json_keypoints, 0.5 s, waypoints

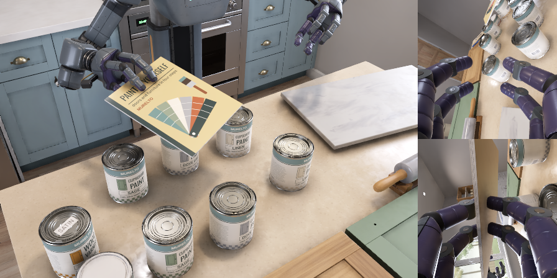R 563 -437 1165, 92 40 -7, -12 10 -99, 0, tips 22 -9 173, 22 7 172, -22 7 172, -22 -9 173. L 615 76 1186, 44 -84 -30, -64 -6 -77, 43, tips 22 31 176, 22 -31 176, -22 -31 176, -22 31 176. Camera 1414 -780 1690, -67 42 -61, 53 85 0
{"right": {"points": [453.0, -485.0, 1172.7, 564.0, -438.5, 1174.7, 561.7, -436.4, 1154.9], "thumb": [22.1, -9.4, 173.2], "index": [22.1, 6.9, 172.2], "middle": [-22.1, 6.9, 171.5], "ring": [-22.1, -9.3, 173.0]}, "left": {"points": [562.6, 176.9, 1222.4, 595.2, 73.6, 1161.8, 635.7, 77.4, 1210.3], "thumb": [22.1, 31.2, 176.2], "index": [22.1, -31.3, 175.9], "middle": [-22.1, -31.3, 175.9], "ring": [-22.1, 31.3, 175.9]}}

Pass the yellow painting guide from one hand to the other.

{"right": {"points": [510.6, -311.6, 1195.7, 612.1, -247.0, 1192.4, 608.0, -244.5, 1173.0], "thumb": [22.1, 17.1, 156.7], "index": [22.1, -30.1, 147.3], "middle": [-22.1, -26.6, 151.0], "ring": [-22.1, 29.2, 146.8]}, "left": {"points": [543.3, 146.6, 1237.2, 599.0, 54.3, 1175.7, 626.5, 54.5, 1233.2], "thumb": [22.1, 30.8, 175.6], "index": [22.1, -31.5, 176.2], "middle": [-22.1, -31.5, 176.2], "ring": [-22.1, 31.5, 176.2]}}
